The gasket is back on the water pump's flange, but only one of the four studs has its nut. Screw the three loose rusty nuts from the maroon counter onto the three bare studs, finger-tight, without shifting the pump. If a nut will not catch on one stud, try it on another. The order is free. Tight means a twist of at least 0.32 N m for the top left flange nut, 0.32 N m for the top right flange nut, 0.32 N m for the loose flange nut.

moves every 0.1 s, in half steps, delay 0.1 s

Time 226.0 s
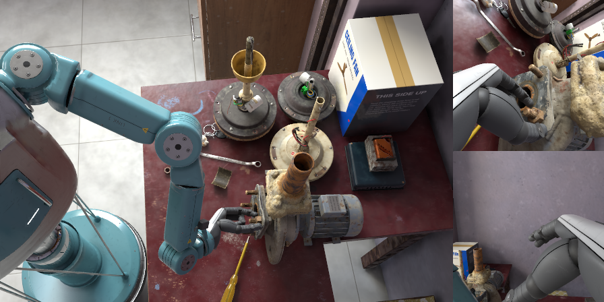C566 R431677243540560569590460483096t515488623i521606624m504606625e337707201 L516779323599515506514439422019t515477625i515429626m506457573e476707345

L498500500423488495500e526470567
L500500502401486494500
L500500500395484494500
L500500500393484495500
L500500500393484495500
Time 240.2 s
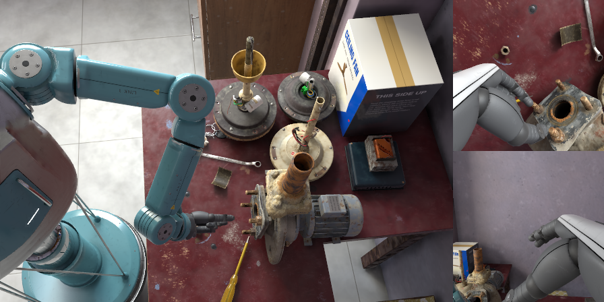C566 R431677243540560569590460483096t515488623i521606624m504606625e337707201 L497776322592534520534406501021t515478624i515429625m506456574e481700367

L480498498479478523500
L482500500479478523500
L482502500481476522500
L482502500480476520500
L484504500478478521500
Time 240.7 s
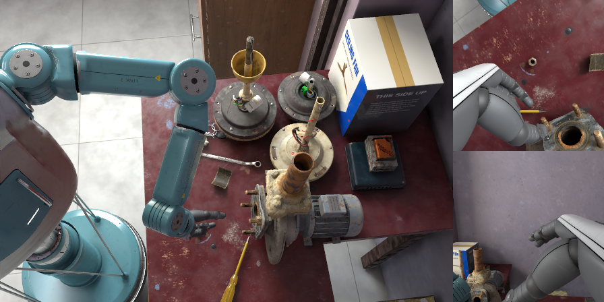C566 R431677243540560569590460483096t515488623i521606624m504606625e337707201 L491776322577556529549418528021t515478624i515429625m506456574e481699374

L484508502479478523500
L486510504479478523500
L486510502479478523500
L488512501479476523500
L488516503481476522500
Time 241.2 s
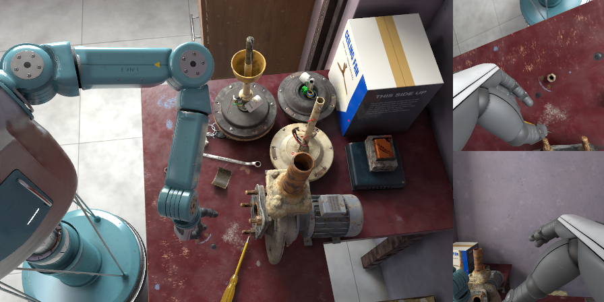C566 R431677243540560569590460483096t515488623i521606624m504606625e337707201 L487780322557577530556437554021t515478624i515429625m506456574e479699383

L489518505479478523500
L489520507479478523500
L491520507478478521500
L493522505478478521500
L493526507479478523500
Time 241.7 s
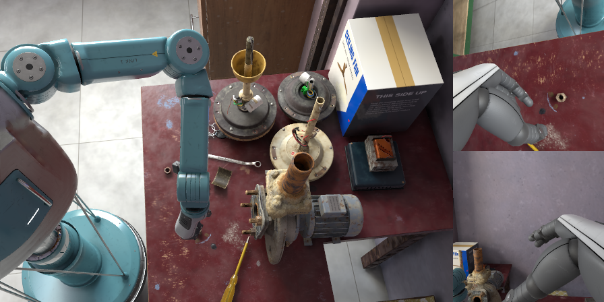C566 R431677243540560569590460483096t515488623i521606624m504606625e337707201 L483786323534591523553461576021t515478624i515429625m506456574e476701392

L493528509479476523500
L493530507479476523500
L493530507479478523500
L493534509479478523500
L495534511480478520500
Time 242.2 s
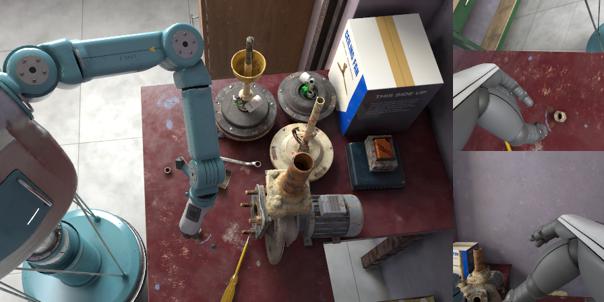C566 R431677243540560569590460483096t515488623i521606624m504606625e337707201 L480794325510599509540488591021t515478624i515429625m506456574e472704398

L499528508484482516500
L499520506487486512500
L498512502
L500504500498498502500
hold
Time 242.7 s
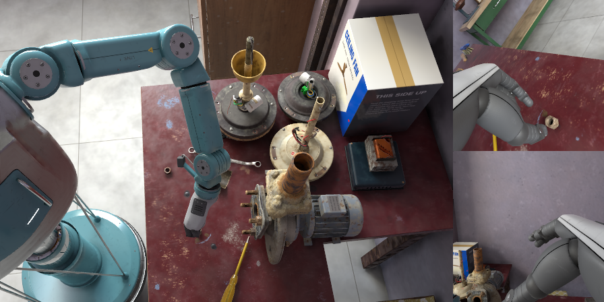C566 R431677243540560569590460483096t515488623i521606624m504606625e337707201 L479799326500600500531500595021t515478624i515429625m506456574e470707400

hold
L498500500
hold
L500506500500498500500
L500520500500496500500e503504492
L498528500500494500500
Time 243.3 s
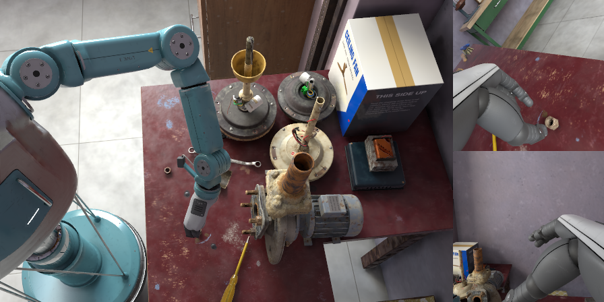C566 R431677243540560569590460483096t515488623i521606624m504606625e337708201 L479800326500600500530500595021t515478624i515429625m506456574e470707399

L500530500500494500500
L498532500500494500500
L500534500
L500532500500500500500
L500524500
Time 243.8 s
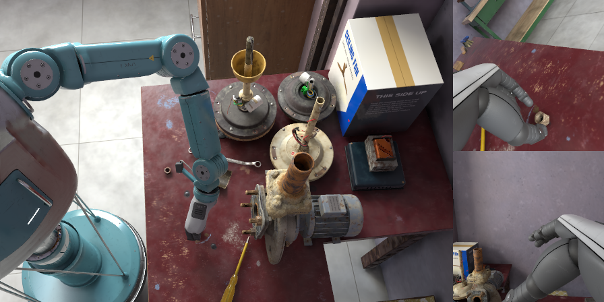C566 R431677243540560569590460483096t515488623i521606624m504606625e337707201 L479809326500600500526500597021t515478624i515429625m506456574e469713397

L500516500
L500512500
hold
hold
hold
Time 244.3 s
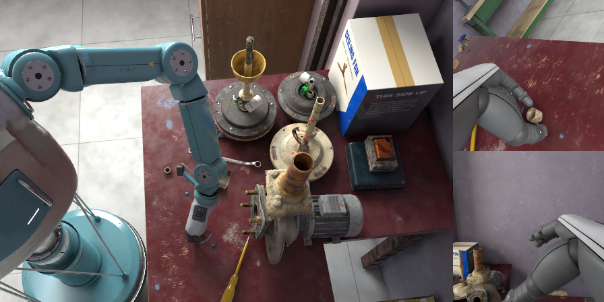C566 R431677243540560569590460483096t515488623i521606624m504606625e337707201 L479812326500600500526500597021t515478624i515429625m506456574e469715396

Lt500495500i500504500
Lt500489500i500510500
Lt500488500i500511500
Lt500495500i500506500
Lt500494498i501506498m500500499
L500502500t501489496i502511496m500500497
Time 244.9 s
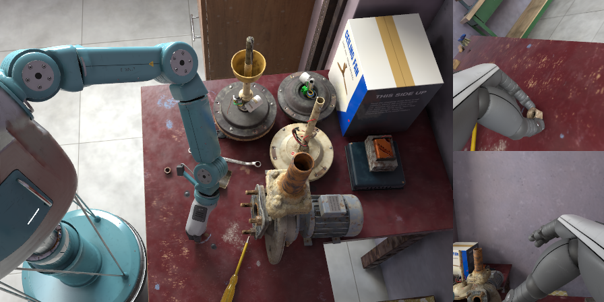C566 R431677243540560569590460483096t515488623i521606624m504606625e337708201 L479812326500600500526500597007t515469625i515438625m506456574e469714396

Lt501485495i502514495
Lm500500497
Lm500500497
Lm500500497
Lm500500497
Lm500500497
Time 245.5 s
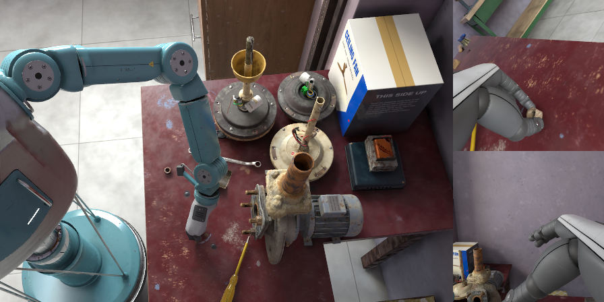C566 R431677243540560569590460483096t515488623i521606624m504606625e337708201 L479812326500600500526500597005t515467624i516439625m507456568e469715396

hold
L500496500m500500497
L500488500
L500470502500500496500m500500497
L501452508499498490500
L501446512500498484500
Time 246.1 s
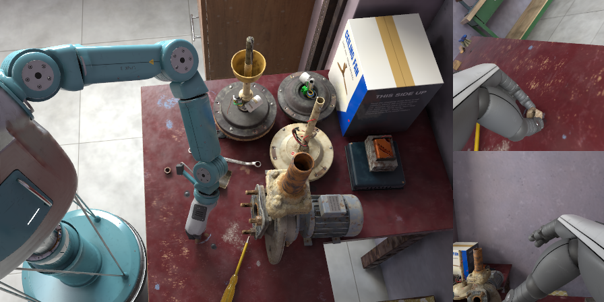C566 R431677243540560569590460483096t515488623i521606624m504606625e337708201 L479808326502600500526499597005t515467624i516439625m507456564e469710399

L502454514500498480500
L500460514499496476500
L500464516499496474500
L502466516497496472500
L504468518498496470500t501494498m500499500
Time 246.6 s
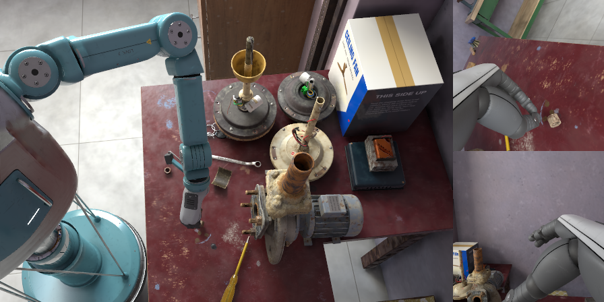C566 R431677243540560569590460483096t515488623i521606624m504606625e337708201 L480796330523597500522495597000t516459621i517447622m507456563e467701408

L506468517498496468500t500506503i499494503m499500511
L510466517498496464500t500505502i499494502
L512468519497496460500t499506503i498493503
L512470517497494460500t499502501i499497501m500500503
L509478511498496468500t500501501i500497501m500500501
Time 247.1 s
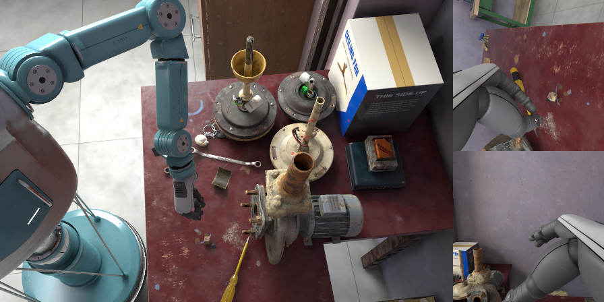C566 R431677243540560569590460483096t515488623i521606624m504606625e337708201 L483787335553585500516490598001t515464624i516440625m506456574e461699416

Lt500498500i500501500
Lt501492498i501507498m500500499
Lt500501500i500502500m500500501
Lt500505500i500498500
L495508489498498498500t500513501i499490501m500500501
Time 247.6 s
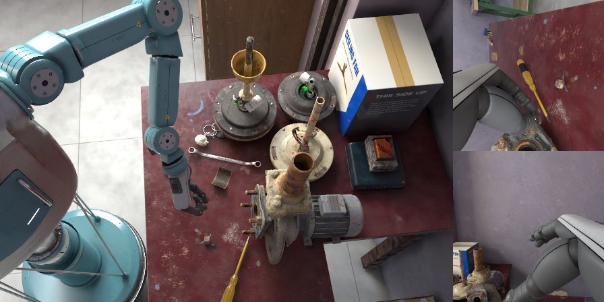C566 R431677243540560569590460483096t515488623i521606624m504606625e337708201 L485784336561579500514489598000t515461624i516443625m506456574e460699417

L487520473496496497500t500515501i499486501
L479536460491494495500t500513500i499487500
L474546451491492493500
L474552449491490493500
L476556450491492495500i500499500
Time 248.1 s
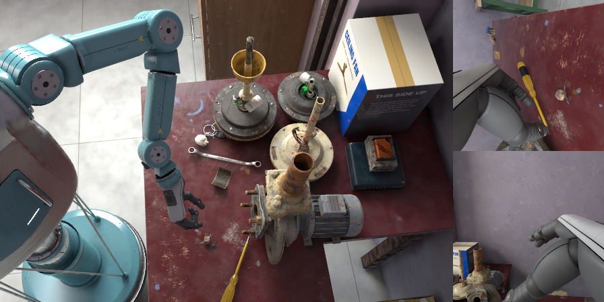C566 R431677243540560569590460483096t515488623i521606624m504606625e337707201 L480793327564576499508495600022t515478624i515428625m506456575e459715410

L479550462491494495500
L485538472494496497500
L492520485
L497508494
L498502500500500500500
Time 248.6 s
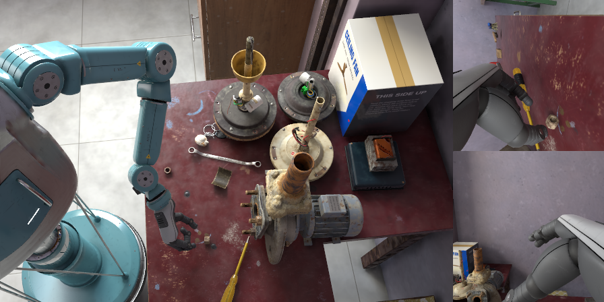C566 R431677243540560569590460483096t515488623i521606624m504606625e337707201 L476802319567574498504500600023t515479624i515427625m506456575e455726405

L498500500
L500498500
L506496499499500506500
L510492499500500516500
L516488500501500526500
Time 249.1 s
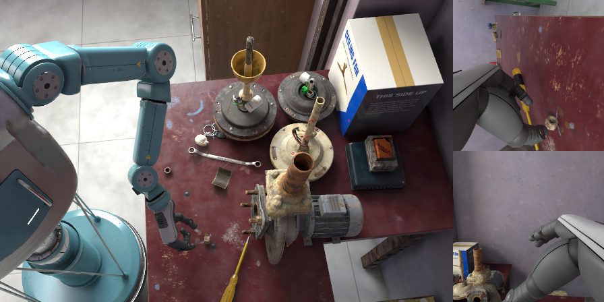C566 R431677243540560569590460483096t515488623i521606624m504606625e337708201 L477802319564577498504500600023t515479624i515427625m506456575e456724405

L518486500502500534500
L520486500502500536500
L520486500503500538500
L520490500503500538500
L522492499501498538500
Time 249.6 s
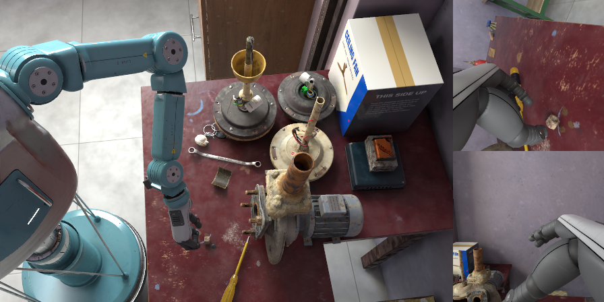C566 R431677243540560569590460483096t515488623i521606624m504606625e337708201 L481799319538593499504499600023t515479624i515427625m506456575e465713403

L520494500500498536500
L516496500500500534500e544448461
L512498499502500532500e544446450
L512498499503500524500e535454454
L514500502502498518500e524468463
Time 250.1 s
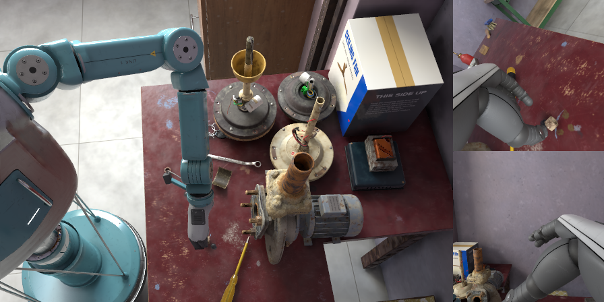C566 R431677243540560569590460483096t515488623i521606624m504606625e337707201 L484798318508600500504500600023t515479624i515427625m506456575e475701394

L515502504502498516500e513486476
L510502501502498516500e505502487
L508500497500500518500e496518498
L508500497498500518500e492526503
L504500500499500512500e493518505
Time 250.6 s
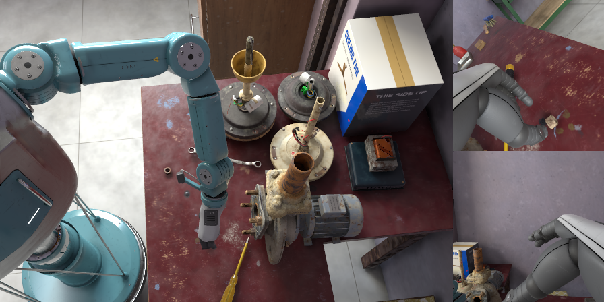C566 R431677243540560569590460483096t515488623i521606624m504606625e337708201 L487799319493600501503500600023t515479624i515427625m506456575e476702391

hold
hold
hold
L498522500
L496544500
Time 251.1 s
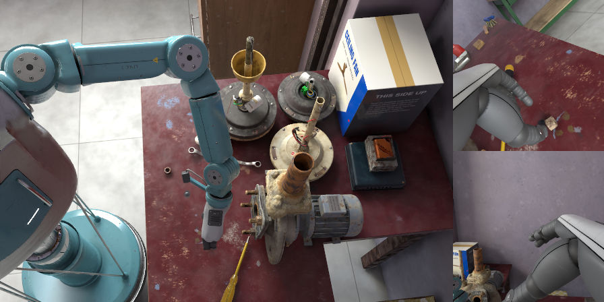C566 R431677243540560569590460483096t515488623i521606624m504606625e337707201 L487799319490599500503500600023t515479624i515427625m506456575e475704390

L494550501
L496542500
L496532500
L496524500
L498516500
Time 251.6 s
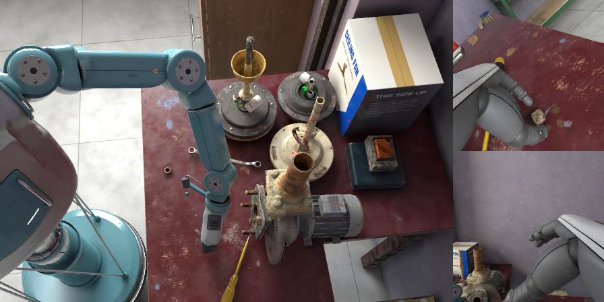C566 R431677243540560569590460483096t515488623i521606624m504606625e337707201 L486810319489599501503500600023t515479624i515427625m506456575e473712388

L500510500
hold
hold
Lt500497500i500502500
Lt500492500i500507500
Lt500488500i500511500
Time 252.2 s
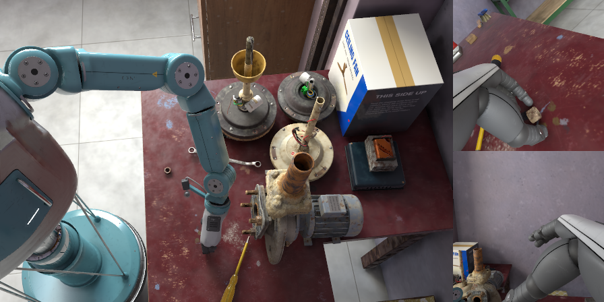C566 R431677243540560569590460483096t515488623i521606624m504606625e337707201 L486812319490599501503500600021t515478624i515428625m506456575e473713387

Lt500489500i500511500
Lt500498500i500502500m500500499
Lt501496498i501505498m500500497
Lt501492497i502509497
Lm500500497
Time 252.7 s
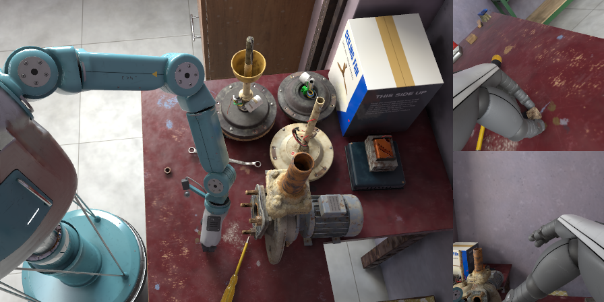C566 R431677243540560569590460483096t515488623i521606624m504606625e337707201 L486812319490599501503500600009t515470624i516437625m506456573e473713387

Lt501491498m500500497
Lm500500497
Lt500491498m500500497
Li500507498m500500497
hold
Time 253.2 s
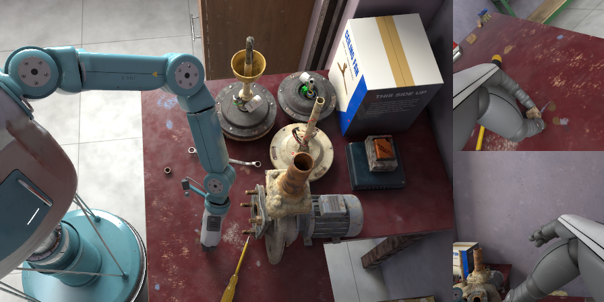C566 R431677243540560569590460483096t515488623i521606624m504606625e337707201 L486812319490599501503500600007t515469624i516438625m506456569e473713387

L500498500500500498500t501491498m500500497
L496490500499500490500
L492484501500500482500m500500497
L490484499500500480500
L490488497498500480500
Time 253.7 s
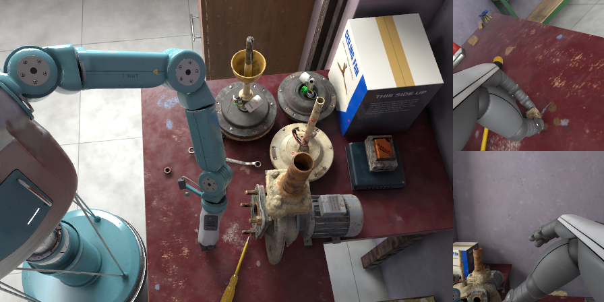C566 R431677243540560569590460483096t515488623i521606624m504606625e337707201 L485810319499600500503500600006t515468624i515438625m506456565e475707388

L490492497498500482500t501490497i501508498m500499498e532442448
L490492499500500480500e529446440
L491494505501500472500e517466458
L489498507502500464500e506490479
L487500506501500462500e497512494
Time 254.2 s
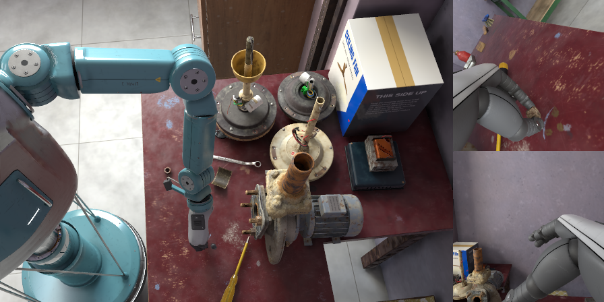C566 R431677243540560569590460483096t515488623i521606624m504606625e338708201 L483807318521598499503501600007t515468624i515438625m506455562e481697377

L484504504499500462500e492528503
L484504502499500462500e489538509
L484504500499500462500e485546512
L486504502497500462500e480552515
L486506500497502462500e475556513
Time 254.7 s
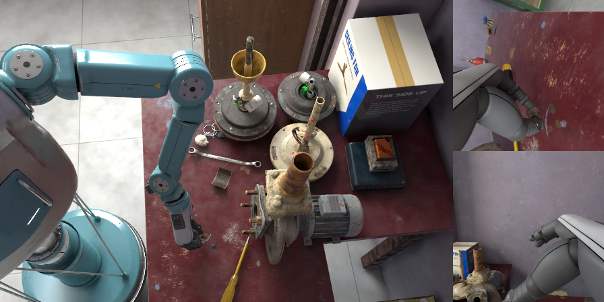C566 R431677243540560569590460483096t515488623i521606624m504606625e337707201 L480807319553585499503500600007t515468624i515438625m506455562e477707379

L486508500497502462500e471560511
L488508501498500464500e471558508
L490508501499500472500e474548503
L492508499500500480500e480534500
L496514500e486524500
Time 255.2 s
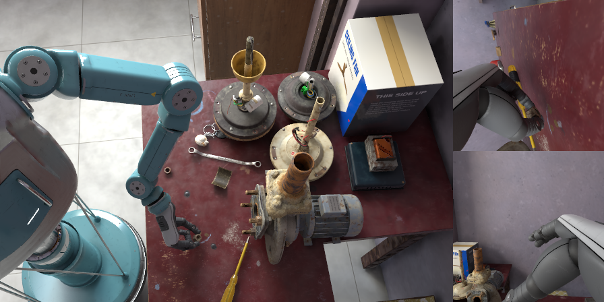C566 R431677243540560569590460483096t515488623i521606624m504606625e337707201 L478809319576565498503500600007t515468624i515438625m506455562e471720381

L498518500e488518501
L500514500e491512505
L500508498t501494499i501506499e493508505
L500504500t500499500i500501500
Lt500501500i500499500
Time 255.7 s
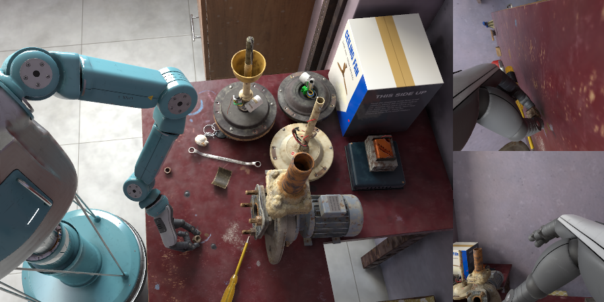C566 R431677243540560569590460483096t515488623i521606624m504606625e337707201 L478812319578563498503500600007t515468624i515438625m506455562e468723382

Lt500501500i500499500
Lt500502500i500498500
Lt500502500i500497500
Lt500508500i500493500m500500502
Lt500512500i500489500m500501506
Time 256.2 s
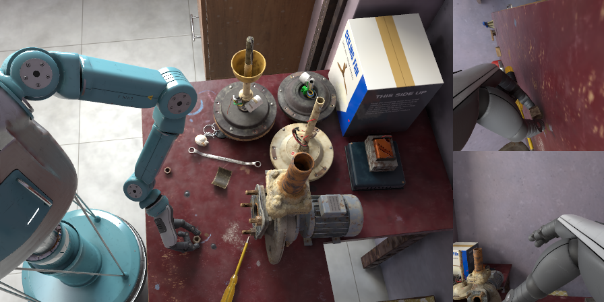C566 R431677243540560569590460483096t515488623i521606624m504606625e337707201 L478812319578563498503500600012t515471624i515434625m506455562e468723382

Li500491500
Lm500500506
Lm500500506
Lm500500505
L496496500t500499500i500501500m500501504
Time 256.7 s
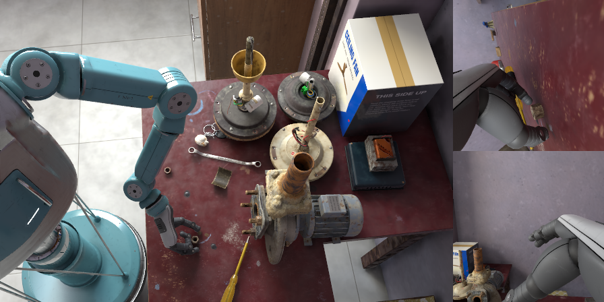C566 R431677243540560569590460483096t515488623i521606624m504606625e337707201 L478812319578563498503500600027t515482624i515424625m506456571e469723382

L482480500t500499500
L468466502i500501500m500500501
L456464501t500495500i500504500m500500499
L456470501t500499500i500501500m500499500
L472484501
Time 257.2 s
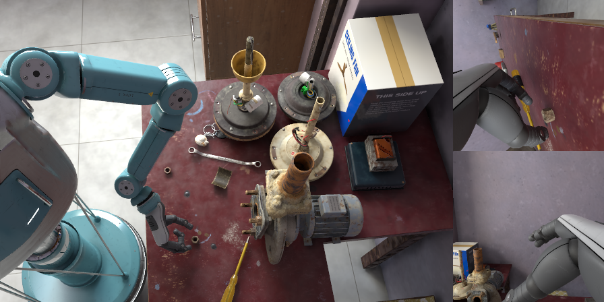C566 R431677243540560569590460483096t515488623i521606624m504606625e337707201 L470805319577563498503500600023t515480624i515427625m506457574e469722384

Lm500500501
hold
hold
L504498500499500508500
L508494499500500516500t500496500i500504500m500500499
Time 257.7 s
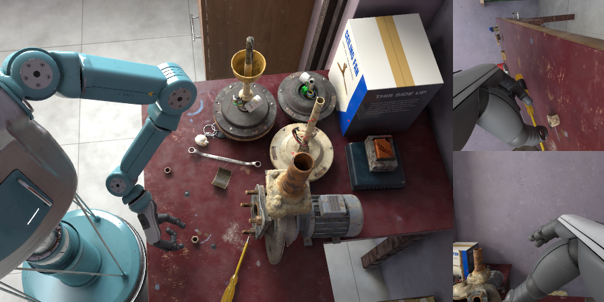C566 R431677243540560569590460483096t515488623i521606624m504606625e337707201 L468804319576565497503500600024t515480624i515426625m506456574e469722385

L514492498501500524500t500498500i500502500m499500500
L516490498502498532500t500497500i500503500
L518490500500498534500t500493499i500506499m500500498
L516490500500498534500t500500501i499500500m501500500
L516490500500498534500t500501500i500499500m500500501
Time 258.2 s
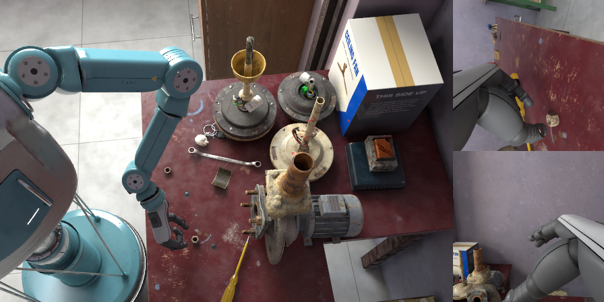C566 R431677243540560569590460483096t515488623i521606624m504606625e337707201 L471802319556583499502500600016t515475624i515431625m506457573e472711390

L518490498500500534500
L518492498500500534500
L516492498500498534500t500501500e521454489
L516492500500498534500e528444468
L520492500502498532500e524448467
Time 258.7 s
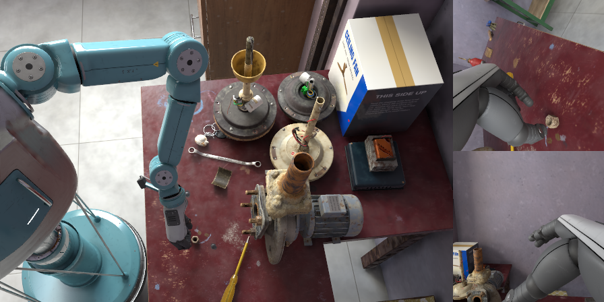C566 R431677243540560569590460483096t515488623i521606624m504606625e337708201 L475800319527596499500501600020t515478624i516429625m506457575e477700390

L520492500502500532500e516460478
L518494500502500532500e510474483
L514496500501498528500e507484487
L510496499500498520500
L504498500501500510500
